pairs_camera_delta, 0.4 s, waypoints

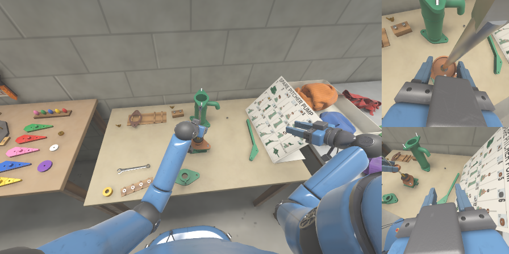R 441 1 665, -45 -25 86, 85 -41 33, 48. L 43 5 784, 29 -5 96, 91 31 -26, 61. Base. Camera 786, 0 -63 -78

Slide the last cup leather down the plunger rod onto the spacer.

R: position x=+0 y=+0 z=+0 | L: position x=-1 y=+27 z=+32 rotation rx=+0.1 ry=+0.0 rz=+0.0 grip=-5 | base forward=+0 left=+0 turn_left=+0.0
